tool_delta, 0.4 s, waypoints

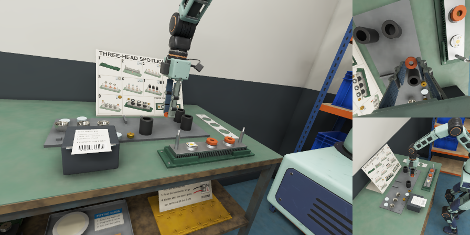R 4 189 614, 0 100 1, 42 1 -91, 34. Base. Camera 291, 5 33 94, 99 -15 0

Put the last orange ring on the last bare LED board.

R510587470499500500485 B500500500
